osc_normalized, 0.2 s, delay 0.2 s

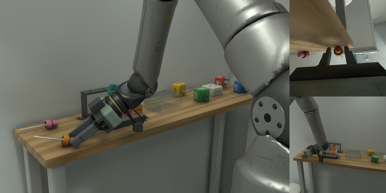R 563 48 18, 28 77 -57, -94 33 0, 36. Camera -118 373 343, 75 -61 -28, -63 -78 1

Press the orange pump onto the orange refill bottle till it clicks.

[-0.004, 0.005, 0.000, 0.000, 0.000, 0.000, 0.83]
